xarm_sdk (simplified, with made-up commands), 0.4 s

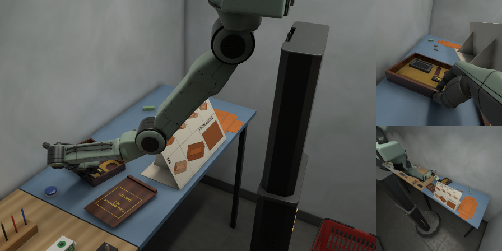R 647 -3 40, 30 -19 -94, -42 -91 5, 0, tips 21 46 149, 24 66 151, 8 54 76, -14 51 67. Base. Camera -181 1058 1093, 29 -79 -54, -94 -35 2
arm.set_servo_cartesian([646.8, -3.1, 39.5, 177.1, -20.3, -23.9])
arm.set_gripper_position(0)
arm.move_thumb(20.8, 45.9, 148.5)
arm.move_index(23.7, 65.8, 150.5)
arm.move_middle(7.9, 53.7, 75.8)
arm.move_ring(-13.6, 51.4, 67.5)
base.move(0.0, 0.0, 0.0)

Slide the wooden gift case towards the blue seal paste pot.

arm.set_servo_cartesian([656.5, 24.1, 41.3, 177.6, -20.2, -25.1])
arm.set_gripper_position(3)
arm.move_thumb(22.6, 65.4, 141.4)
arm.move_index(25.8, 44.8, 141.7)
arm.move_middle(8.0, 52.9, 76.4)
arm.move_ring(-13.6, 51.0, 67.7)
base.move(0.1, 0.0, 0.0)
